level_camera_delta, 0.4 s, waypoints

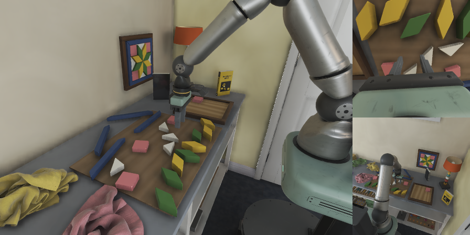R 28 385 703, 0 100 -1, -36 -1 -93, 46. Base. Camera 446, 1 46 89, 100 -3 0

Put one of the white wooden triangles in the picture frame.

R468499460500500500500 B500500500
